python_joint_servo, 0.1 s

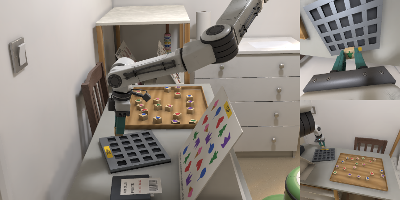R joints -69 69 102 74 -76 -65 -25, 822 214 110, 14 -8 -99, -28 95 -11, 29. Torso joints 532. Base. Camera 611 1366 660, 8 -93 -36, -100 -7 -3
arm.servo_j([-1.209, 1.206, 1.779, 1.285, -1.324, -1.132, -0.435])
arm.gripper.move(0.029)
torso.move(0.532)
base.move(0.000, 0.000, 0.000)

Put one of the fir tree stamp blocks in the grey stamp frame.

arm.servo_j([-1.211, 1.161, 1.781, 1.168, -1.335, -1.070, -0.349])
arm.gripper.move(0.000)
